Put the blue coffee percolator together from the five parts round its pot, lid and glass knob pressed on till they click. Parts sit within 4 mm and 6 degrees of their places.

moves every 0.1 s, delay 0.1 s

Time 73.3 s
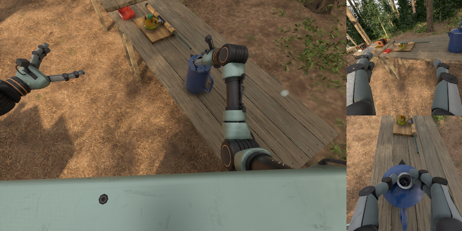C561 R532624395471565570584482551028t500477645i512518646m488526648e552616281 L398600362544518588581535453126t500575645i512426647m488426647e365568234

Rt500503499
Ri500501500
Rt500503499
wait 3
R501501499t500502500
hold
hold
Rm500496499
R500500499t500501500m500499500
Rt500499500i500501500m500501500
R501499499t500497500i500503500m500502500
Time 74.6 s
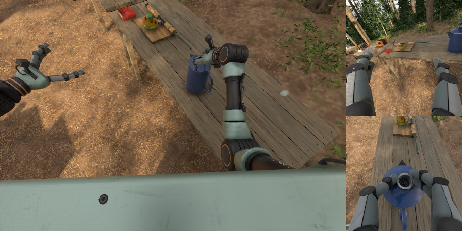C561 R532623396471565570584482551028t500478645i512520646m488527648e553616281 L398600363544518588581535453126t500575645i512426647m488426647e365568235

R501498499t500496500i500504500m500503500
R501495499t500495500i500505500m500504500
R501488499t500492500i500509500m500505499
R501481499t500493500i500508500m500503499
R501476499m500501499
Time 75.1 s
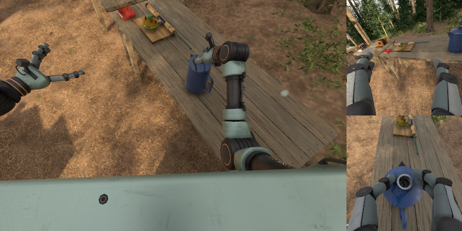C561 R532621396471565570584482551042t500470645i512527646m488532647e552616282 L398600363544518588581535453126t500575645i512426647m488426647e365568234

R501476499
R501480499i500502501
R501487499
R501493499i500501500
hold
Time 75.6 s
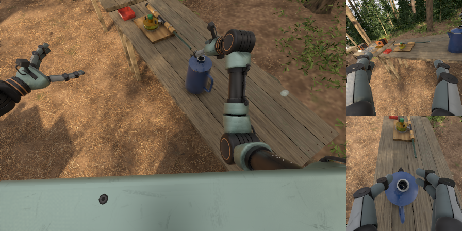C561 R532611396471565570584482551048t500467645i512532647m488532647e552613286 L398600363544518588581535453126t500575645i512426647m488426647e365568234

hold
hold
R507501499500501500500t500497500i500503500m500503500
R514502499500503501500
R527505499501506501500t500497500
R538507499501508501500
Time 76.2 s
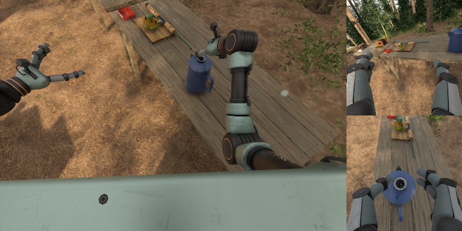C561 R535612396472565571585482549052t500465645i512534646m488534647e554614285 L398600362544518588581535453126t500575645i512426647m488426647e365568234

R549511499501511501500
R552515499501512501500
R555519499501513501500
R554521498501514501500
R553522497501513501500
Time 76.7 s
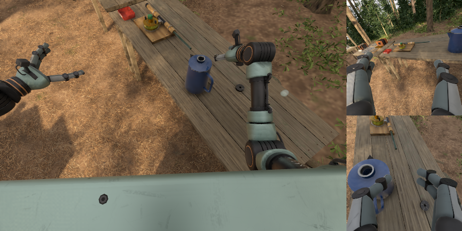C561 R560620396486563576594483531054t500464645i512535646m488535647e571616280 L398600363544518588581535453126t500575645i512426647m488426647e364568234

R553522495501513501500
R554522494501513502500
R554520493500513502500
R554519492500513502500
R554518490501513502500
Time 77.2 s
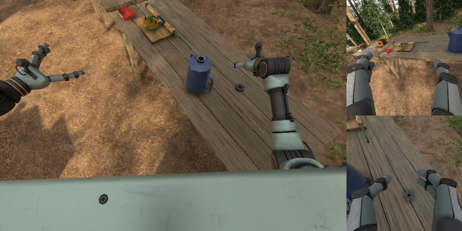C561 R588631394502563578599486508054t500464645i512535646m488535647e588615272 L398600363544518588581535453126t500575645i512426647m488426647e364568235

R554519489501513502500
R554518488501512502500
R553520486500512503500
R551520485501512503500
R551523483501512503500
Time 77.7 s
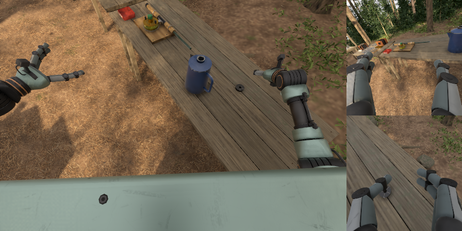C561 R615641389516562576599491486054t500464645i512535646m488535647e603610265 L398600363544518588581535453126t500575645i512426647m488426647e364568235

R550523482501512504500
R548523482501512504500
R547523482501511503500
R543522483501510503500
R537519485501509502500
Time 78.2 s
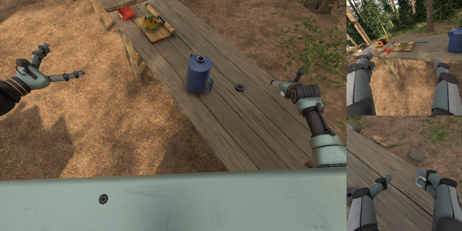C561 R641653380527562573594497467054t500464645i512535646m488535647e611605260 L398600363544518588581535453126t500575645i512426647m488426647e364568235

R526513489501507501500
R515507493501504501500
R507502496
R503500498500501500500
hold
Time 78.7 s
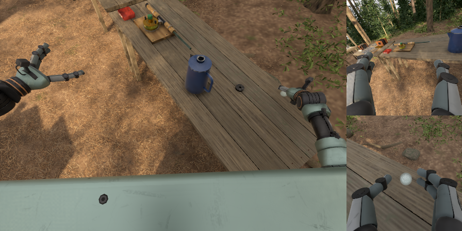C561 R651659376532562572591500459054t500464645i512535646m488535647e613604260 L398600363544518588581535453126t500575645i512426647m488426647e364568235

R500500499
hold
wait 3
R499498499
hold
hold
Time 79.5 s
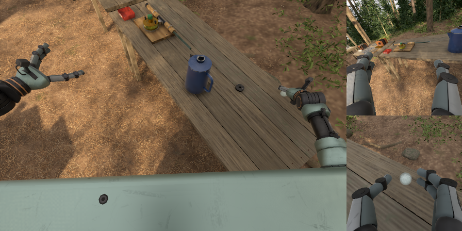C561 R651659376533562571591500458054t500464645i512535646m488535647e613604260 L398600363544518588581535453126t500575645i512426647m488426647e364568235

hold
R500501500t500502500i500499500m500498500
R501504501t500510498i500493499m500492499
R502509502t500503500i500498500m500498500
R503512504t500511498i500491499m500492499
R503514504t500498501i500500501m500501501
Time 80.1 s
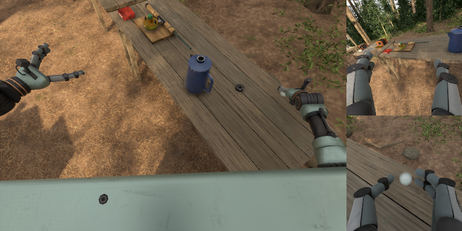C561 R651661377533562571591500458044t500470645i512531646m488531646e612605261 L398600363544518588581535453126t500575645i512426647m488426647e364568235

R503514504
R503513503
R502508503t500504500i500496500m500495500
R501505502t500510500i500492500m500492500
R501502501t500503499i500497499m500497499
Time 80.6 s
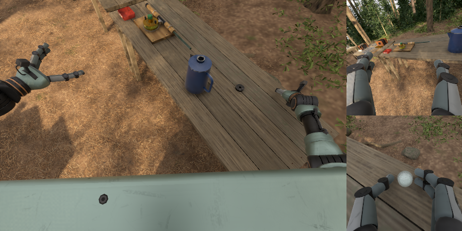C561 R653668380532562571591500458040t500471645i512528647m488528647e607606267 L398600363544518588581535453126t500575645i512426647m488426647e364568235

Rt500512496i500489497m500489497
Rt500522491i500482494m500482494
Rt500524491i500481494m500480494
Rt500521492i500487496m500479493
Rt500518494i500491498
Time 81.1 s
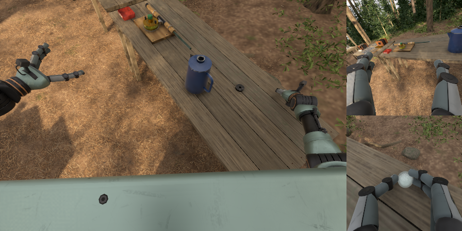C561 R653668380533562571591500458023t500480644i512516644m488525646e607606268 L398600363544518588581535453126t500575645i512426647m488426647e364568235

Rt500513496i500495499m500482495
Rt500512496i500496499m500483495
Rt500512496i500497499m500485496
Rt500510497i500498500m500487497
R500497499t500509497i500499500
R500493499t500510497i500498500m500486496
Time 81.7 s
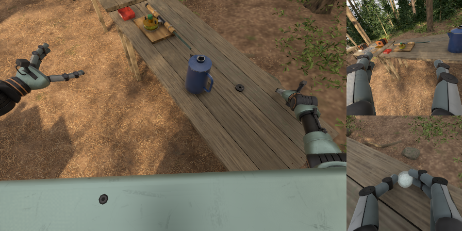C561 R653668380533562571591500458024t500479645i512517645m488524647e607606268 L398600363544518588581535453126t500575645i512426647m488426647e364568235

R498484501t500508497i500499500m500488496
R494477502500499500500t500507498
R485472505500497500500i500500499m500489497
R476471508500496500500t500507498i500501500
R466471512500494500500t500508498i500499500m500488497
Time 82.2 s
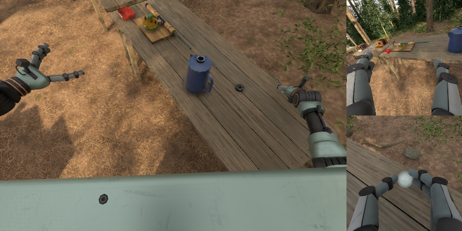C561 R650660381531562572592500460025t500478645i512517645m488524647e609605265 L398600363544518588581535453126t500575645i512426647m488426647e364568235

R459472514500493500500
R455474514500492500500
R454474513501492500500t500509497i500498500m500487497
R453475512501492501500
R453476512500492500500t500508497i500499500
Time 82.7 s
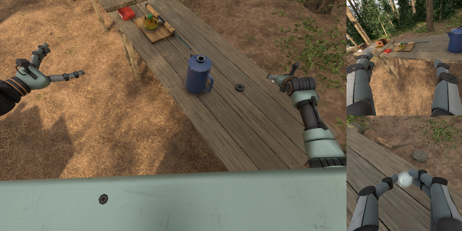C561 R629647388523562575596500471025t500478645i512517645m488524647e607607265 L398600363544518588581535453126t500575645i512426647m488426647e364568234

R452477512500492500500t500508498i500500501m500489497
R452479512500492500500t500507498i500501500
R451481511500492501500
R451482510500492501500t500506498m500491497
R449482509500491500500m500490497
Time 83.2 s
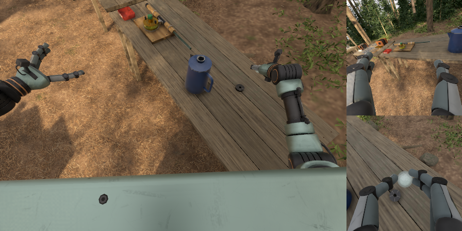C561 R604636394512562577599500485025t500478645i512517645m488524647e597612270 L398600363544518588581535453126t500575645i512426647m488426647e364568234

R450483507500491500500
R450483505500490500500t500507498m500489497
R450481503500490500500
R452478501500489500500
R453475499500489501500
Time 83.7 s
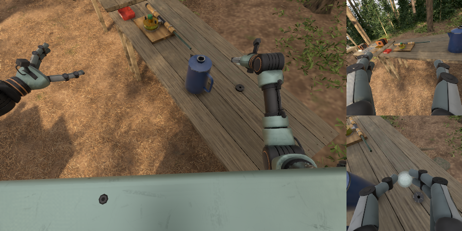C561 R578627398500562578600500501025t500478645i512517645m488524647e582616276 L398600363544518588581535453126t500575645i512426647m488426647e364568234

R453474498500488501500i500499500
R452475496500487501500t500508497m500488496
R452479495500487500500
R452484494500487500500
R455490493501487500500t500509497
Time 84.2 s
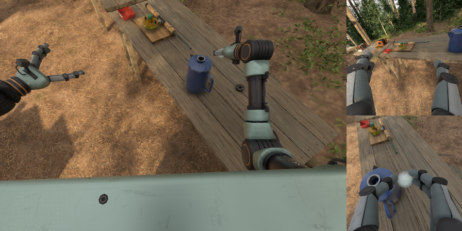C561 R552615396483563576598500522025t500478645i512517645m488524647e567616282 L398600363544518588581535453126t500575645i512426647m488426647e365568234

R461495493500488501500i500499500m500487496
R472499494500491501500t500510497i500498500
R484500497500495501500
R494500498500498500500
R498499498
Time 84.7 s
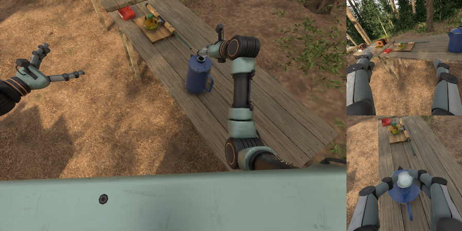C561 R534613394470562572592500539025t500478645i512517646m488524647e556616282 L398600363544518588581535453126t500575645i512426647m488426647e365568234

R500499499t500508498i500499500m500488497
hold
Ri500500499
Rt500507498m500490497
Ri500501500
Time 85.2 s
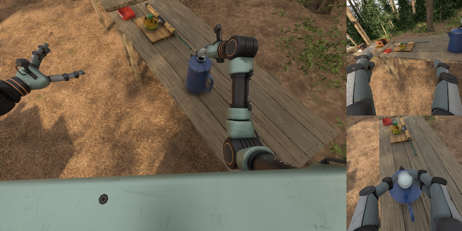C561 R533613394470562572592500539025t500478645i512517646m488524647e554615282 L398600363544518588581535453126t500575645i512426647m488426647e365568234

Rm500489497
R502499498
R503499498i500499500
hold
hold
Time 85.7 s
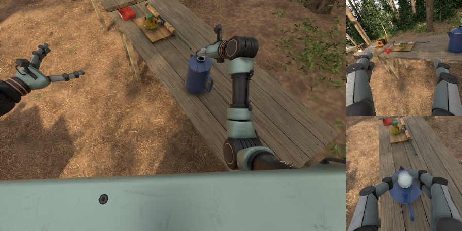C561 R534613394470562572592500539025t500478645i512517645m488524647e555616282 L398600363544518588581535453126t500575645i512426647m488426647e365568234

hold
R500501500
R500503501
R499506502
R499508502
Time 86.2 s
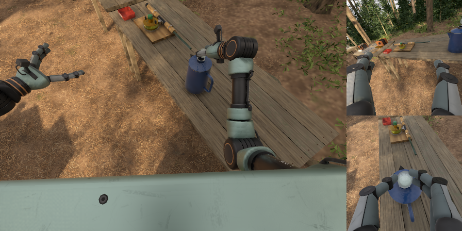C561 R533615394470562572592500539025t500478645i512517645m488524647e555616282 L398600363544518588581535453126t500575645i512426647m488426647e365568234

R499510501i500501501
R500510500
R500509499
R501507499m500490497
R501505499t500506498m500491497
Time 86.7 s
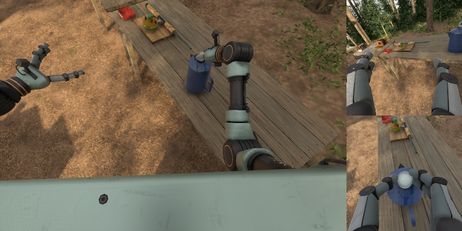C561 R533619395470562572592500539026t500478645i512518646m488524647e554616281 L398600363544518588581535453126t500575645i512426647m488426647e365568234

R501503499
Rm500490497
hold
hold
R501503499
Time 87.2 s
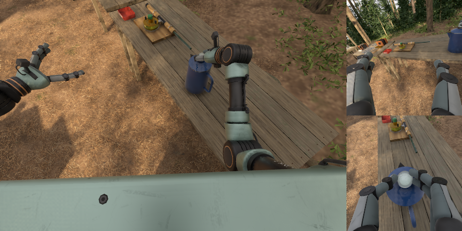C561 R533621395470562572592500539026t500478645i512518646m488524647e554617280 L398600363544518588581535453126t500575645i512426647m488426647e365568235

R501505499
R501509499
R501514499t500507498i500499500m500489497
R502517499t500508498
R502520499i500496499m500490498
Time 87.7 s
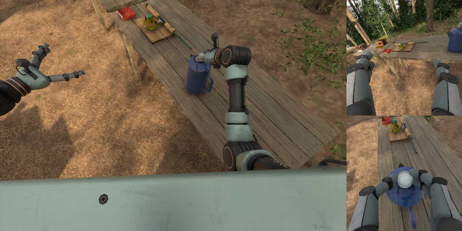C561 R533621396469560574592499539026t500478645i512518646m488524647e555617280 L398600363544518588581535453126t500575645i512426647m488426647e365568236

R501520500t500509497
Rt500510497i500496499
R502516500m500489498
R502511500t500511496i500494498m500488497
R502507500t500512496
